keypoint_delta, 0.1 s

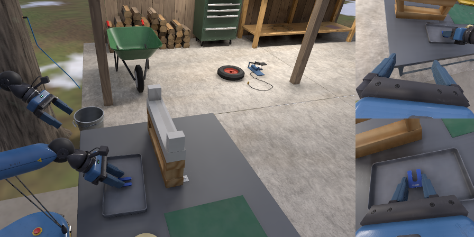R -176 690 591, 70 70 13, 19 0 -98, 37. L -427 590 809, 77 63 -9, -6 -7 -100, 94. Base. Camera 1578, 2 58 81, 100 -4 0

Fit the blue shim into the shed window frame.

R499481502502500489498501510 L500500500 B500500500
